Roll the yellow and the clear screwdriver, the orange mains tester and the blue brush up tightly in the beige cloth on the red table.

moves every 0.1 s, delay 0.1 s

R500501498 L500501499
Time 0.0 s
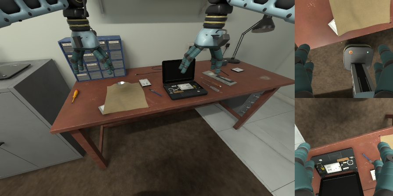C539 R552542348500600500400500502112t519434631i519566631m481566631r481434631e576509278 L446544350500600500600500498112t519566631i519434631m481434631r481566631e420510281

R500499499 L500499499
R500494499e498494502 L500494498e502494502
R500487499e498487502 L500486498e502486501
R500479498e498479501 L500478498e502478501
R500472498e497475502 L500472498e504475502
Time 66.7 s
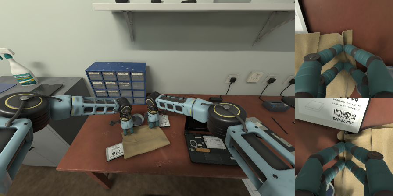C539 R509642353500600501527501404000t518496632i519507632m481509631r481495631e561566301 L471642341500600500473500596000t519507632i519491632m481493633r481506633e416554300

Lt500487494i500518491m500517491r500484491
Lt500486493i500520490m500519490r500483490
hold
Lr500484491
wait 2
R502493493 L502494493
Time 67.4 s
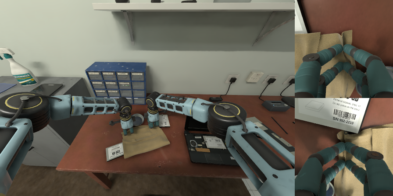C539 R509642353501600501527500404000t518496632i519507632m481509631r481495631e561566301 L471642341500600500473500596000t519506632i519491632m481494632r481505631e416554300

R504483487 L504484487
R507473477 L507474477
R510469468e532475498 L509469469
R512472460e535476496 L511472461
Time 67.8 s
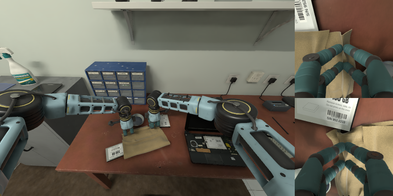C539 R510636348500600501527501404000t518497632i519507632m481509631r481495631e566562300 L472636336500600500472500596000t519506632i519491632m481494632r481505631e414551297

R513478456r500517491e534479493 L512478458e496487496
R514483454e533483491 L513483456e495486495
R514486453e531485490 L513485455
R514488452 L513488454
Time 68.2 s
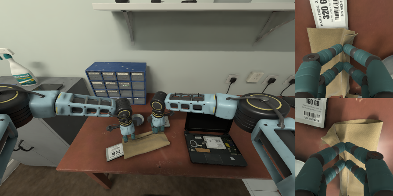C539 R515628332500600501527501404000t518497632i519507632m481509631r481495631e580554297 L477628321500600501472499596000t519506632i519491632m481494632r481505631e410545295

R514491451 L514492453
R514497450 L514497452
R514502451 L514503452
R514509452 L513510453
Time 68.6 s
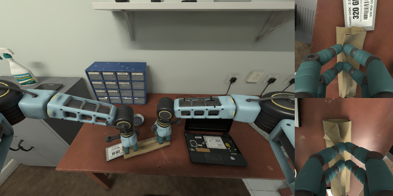C539 R518626319500600501527501404000t518497632i519507632m481509631r481495631e587551295 L480626307500600501472499596000t519506632i519491632m481494632r481505631e411542295

R513515454e518502491 L513517456
R512524459e511505494 L511525462
R509531467e506511497 L509531470
R506533478e501514500 L505532480
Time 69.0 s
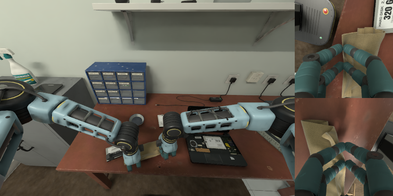C539 R522631304500600501527501404000t518497632i519507632m481509631r481495631e593553292 L484632294500600501472499596000t519506632i519491632m481494632r481505631e415544298

R503530488 L502529489
R501521494t500507496i500486493m500488494r500510494 L501520495t500492495i500514493m500511493r500491494
Rt500495498i500500497m500499498r500498498 L500511497t500503498i500502497m500499497r500503498
Rt500487500i500509499m500507500r500489500 Lt500510499i500493499m500490499r500511500
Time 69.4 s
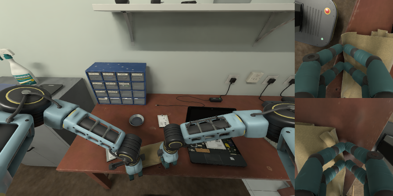C539 R524641300500600500527500404000t518496632i519507632m481509631r481494631e594558291 L485641290500600500472500596000t519507631i519491632m481494631r481506631e419549300

Rt500488500i500510499m500509500r500488500 Lt500510500i500491500m500489500r500512501
Lr500512501
Ri500504500m500504500r500495500 Lr500509501
Rm500501500r500499500 Lr500502500
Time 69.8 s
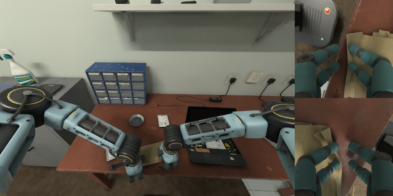C539 R524641300500600500527500404016t519483631i519516631m481517631r481483631e594558292 L485642290500600500472500596017t519517631i519484631m481484631r481518631e420550300

Lr500499500
hold
Lr500498500
hold
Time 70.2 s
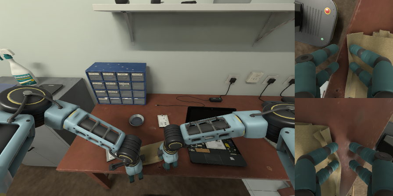C539 R524641300500600500527500404017t519483631i519516631m481517631r481483631e594558292 L485642290500600500472500596018t519517631i519483631m481483631r481518631e420550300

R500499499t500494500i500506500m500506500r500494500 L500499500t500506500i500494500m500494500r500506500
R500491500t500482500i500518500m500517500r500482500 L500492501t500518500i500482500m500482500r500518500
R500483504t500481500i500519500m500519500r500481500 L499484503t500518500i500481500m500481500r500519500
R499479514 L496480511m500486500
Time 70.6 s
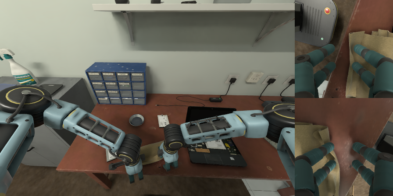C539 R524640300500600500527500404039t519472632i519526631m481527631r481473631e594558291 L485640290500600500472500596039t519529631i519473632m481473631r481527631e419550300

R498481525 L492481521
R498486534 L489485530t500502500
R498489539i500502500 L488488534r500501500
R498491538 L489491534
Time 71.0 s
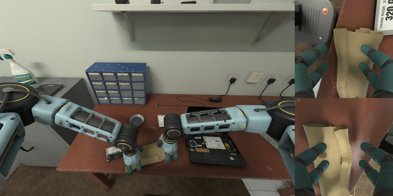C539 R523634309500600500527500404057t519463631i519536631m481537631r481464631e594555292 L483634297500600500472500596057t519537631i519463631m481463631r481537631e415546298

R498492533 L490493530
R499495521 L493495520
R499498511
R500500503
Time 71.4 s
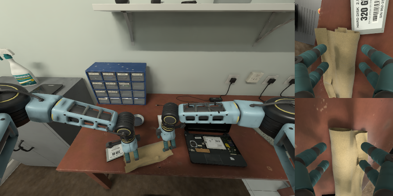C539 R523631319500600500527500404058t519463631i519537631m481537631r481463631e591555293 L480631306500600500473500596058t519537631i519463631m481463631r481537631e411545296

hold
hold
R500510503 L498510502e503502501
R501518506e495505503 L496518504e504506502
R501524506e494507503 L496524504e504508503
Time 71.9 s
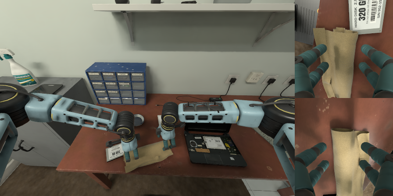C539 R523632320500600500527500404058t519463631i519537631m481537631r481463631e591556293 L480632307500600500472500596058t519537631i519463631m481463631r481537631e412546296

R500524503 L497524503
R500523501 L499524501
R500521499 L500522499
R500515499 L500516499
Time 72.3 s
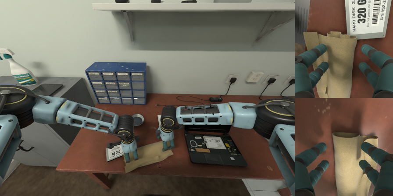C539 R523640321500600500527500404058t519463631i519537631m481537631r481463631e589558294 L479640308500600500472500596058t519537631i519463631m481463631r481537631e413549297

R500509499
hold
Rt500505500i500495500m500495500r500505500 Lt500495500i500505500m500505500r500495500
hold
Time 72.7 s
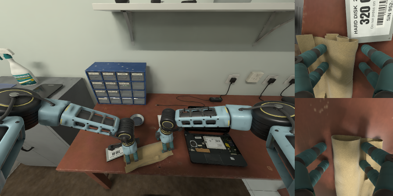C539 R523642321500600500527500404058t519463631i519537631m481537631r481463631e588559294 L479643308500600500473500596058t519537631i519463631m481463631r481537631e413550298

Rt500505500i500495500m500495500r500505500 Lt500495500i500505500m500505500r500495500
Rt500505500i500495500m500495500r500505500 Lt500495500i500505500m500505500r500495500
Rt500505500i500495500m500495500r500505500 Lt500495500i500505500m500505500r500495500
Rt500505500i500495500m500495500r500505500 Lt500495500i500505500m500505500r500495500
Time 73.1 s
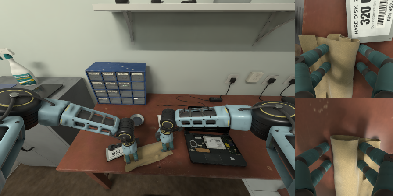C539 R523642321500600500527500404048t519469631i519533631m481532631r481469631e588559295 L479643308500600500472500596048t519531631i519467631m481468631r481532631e413550298

Rt500506500i500495500m500495500r500505500 Lt500495500i500505500m500505500r500495500
Rt500506500i500495500m500495500r500505500 Lt500495500i500505500m500505500r500495500
Rt500506500m500495500r500505500 Lt500495500i500505500m500505500r500495500
Rt500506500i500501501m500495500r500505500 Lt500495500i500506500m500505500r500495500
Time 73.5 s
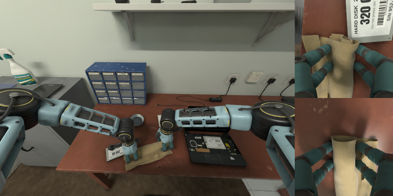C539 R523642321500600500527500404037t519476631i519529631m481528631r481473631e588559295 L479642309500600500472500596037t519525631i519472631m481473631r481526631e413550298

Rt500506500m500494500r500506500 Lt500495500i500506500m500505500r500495500
Rt500506499i500501500 Lt500495500i500506500m500505500r500494500
Rt500506499i500501500m500493499r500507499 Lt500495500i500506500m500505500r500494500
Rt500506500m500498499 Lt500494500i500506500m500506500r500494500
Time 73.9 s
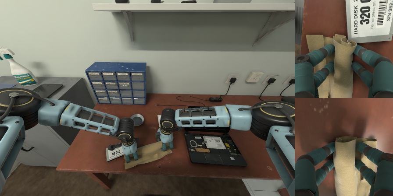C539 R523642322500600500527500404030t519483631i519529631m481527632r481475632e588559295 L479642309500600500472500596025t519519631i519478631m481476631r481522632e413550298

Rr500503499 Lt500494500i500506500r500493500
Rt500504500 Lt500494500i500506500m500502499r500492499
Rt500505500m500498499 Lt500493500i500506500r500492499
Rt500505500r500502499 Lt500493499i500506499r500491498
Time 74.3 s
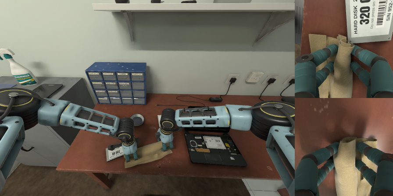C539 R523642322500600500527500404024t518489631i519529631m481528632r481475632e588559294 L479642309500600500472500596014t519514632i519483632m481476632r481519632e413550298

Rt500505500m500499499 Lt500492499i500507499m500502499
Rt500506499 Lt500497499i500503499r500496499
Rt500506500m500499500r500501500 Lt500494497i500509497m500508498r500491497
Rt500505500m500499500 Lt500491496i500514495m500514497r500486495
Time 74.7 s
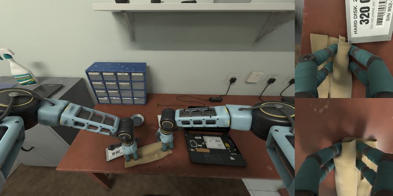C539 R523642322500600500527500404018t518494631i519529631m481529631r481475631e588559294 L479642309500600500472500596008t519509632i519485632m481475632r481516632e413550298

Rt500502498i500494499m500494499r500507498 Lt500489495i500517493m500517495r500483493
Rt500505497i500488498m500487498r500513497
Rt500507496i500484497m500483496r500517495
Ri500488497 Lm500509497
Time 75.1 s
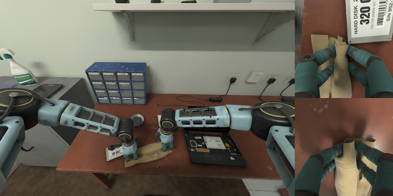C539 R523642322500600500527500404006t518500629i519522630m481528631r481478631e588559294 L479642309500600500472500596003t519505631i519487631m481483630r481511631e413550298

Rt500505498i500492498m500485497
Rm500486497r500513496
hold
Rt500505498i500492498r500514496
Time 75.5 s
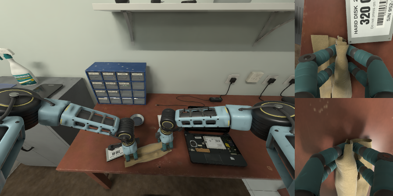C539 R523642321500600500527500404001t519502629i519520630m481525631r481480631e588559294 L479642308500600500472500596002t519506631i519487631m481483630r481512631e413550298

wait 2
Rm500486496
Ri500491497
R500499500 L500499500
R500494501 L500494501
R500487505502500501500 L499488505503501500500
R500481510506500502500 L499482510506501502500
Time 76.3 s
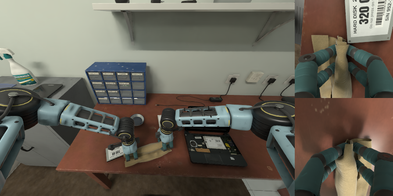C539 R523641322500600500527500404001t519502629i519520630m481524631r481480631e589559294 L479641309500600500472500596002t519505630i519487631m481484629r481511631e413550298

R500477516510500503500 L499477516510500503500
R500474520513500504500 L500474520513500504500
R500472524515500504500 L500472523515500504500
R500472525515500504500 L500471525516500505500
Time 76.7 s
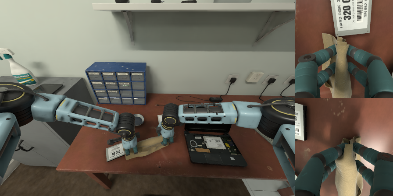C539 R523633327497599511527512404001t519502629i519520630m481524631r481480631e591556293 L478634315497599511473488596002t519505630i519487631m481484629r481511630e413545297

R500471525516500504500e508484494 L500471525516500505500
R500471525516500505500r500514495 L500472525516500505500e508479497
R500472524516500505500t500505497 L500473524516500504500e508480497
R500474523514500504500 L500474523515500504500
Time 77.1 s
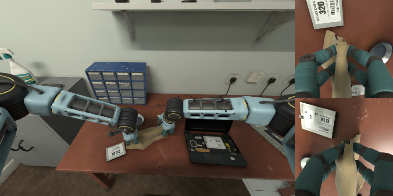C539 R523623337492595529526530408001t519502629i519520630m481524631r481480631e594551291 L478623324492595529474470592002t519506631i519487631m481484629r481511630e415539296

R500479518511500503500 L500479518512500503500
R500487511507500502500 L500487510
hold
hold
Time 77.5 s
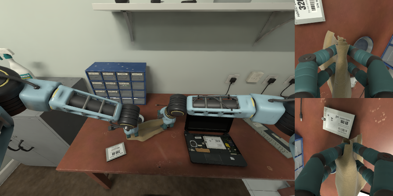C539 R523617343489591540525542413001t519502629i519519630m481524631r481480631e596548289 L478617330489591540475458587002t519506631i519487631m481484629r481510630e417534295

hold
hold
hold
hold
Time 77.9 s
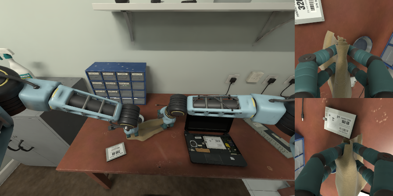C539 R523617343489591541525542413001t519502629i519519630m481524631r481480631e596548289 L478617330489591540475458587002t519506631i519487631m481484629r481510630e417534295

hold
hold
hold
hold
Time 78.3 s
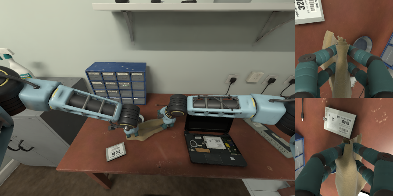C539 R523617343489591541525542413001t519502629i519519630m481524631r481480631e596548289 L478617330489591540475458587002t519506631i519487631m481484629r481510630e417534295

hold
hold
hold
hold
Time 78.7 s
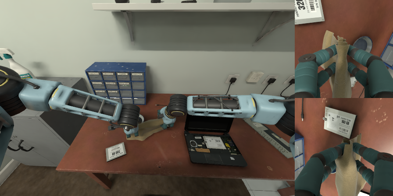C539 R523617343489591541525542413001t519502629i519519630m481524631r481480631e596548289 L478617330489591540475458587002t519506631i519487631m481484629r481510630e417534295

hold
hold
hold
hold
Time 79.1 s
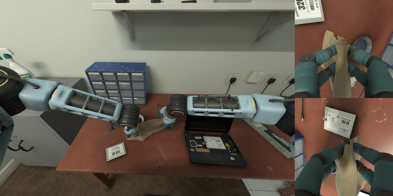C539 R523617343489591541525542413001t519502629i519519630m481524631r481480631e596548289 L478617330489591540475458587002t519506631i519487631m481484629r481510630e417534295

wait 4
R501511495499500500500 L501511496500501500500
R502520490 L502521491499501500500
R505526482497500499500 L505526482497501500500
R507524475496500499500 L507524475496500499500
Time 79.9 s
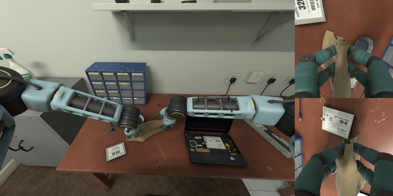C539 R523619342489591540525541412001t519502629i519519630m481524631r481480631e597550289 L479620329489591540475458587002t519506631i519487631m481484629r481510630e418535296

R509521469493500498500 L509521469494500498500
R509519466491500498500 L509520466491500497500
R509521466488500496500 L509521466488500496500e503512504
R509523468485500495500t500506497 L509523467485500495500e501512503
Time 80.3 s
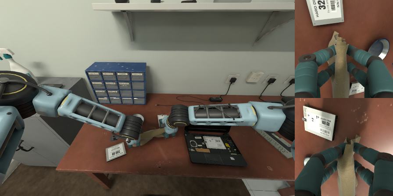C539 R526627333490594534525535410001t519502629i519519630m481519630r481486629e599552288 L481627320490593534474464590002t519506631i519487631m481485629r481510630e420539298

R508524471482500494500 L508524470482500494500
R507523474479500494500 L507523474479501494500
R505521478477500494500 L506521478477500494500
R504519483476500493500 L504519484477500493500
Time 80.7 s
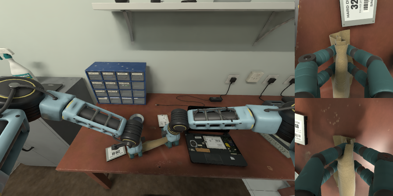C539 R528634323496599516527516405001t519502629i519520630m481519630r481486629e598555289 L484634309496599516473484595002t519505630i519487631m481485629r481509630e420544299

R502513492476500493500 L502513492476500493500
R500508499476500493500 L499508499476500492500
R498504505476500493500e468508516 L498504505476500492500
R497503507476500493500e464510516 L497503507477500492500
